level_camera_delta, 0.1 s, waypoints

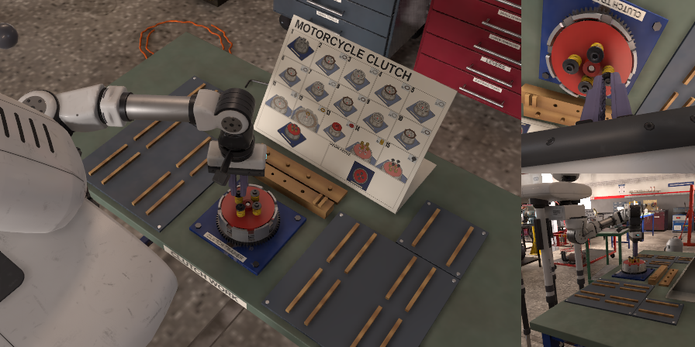R -42 923 751, 0 100 1, -100 0 9, 9. Base. Camera 1026, 0 76 65, 100 0 0

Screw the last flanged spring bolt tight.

R500500500500581500492 B500500500
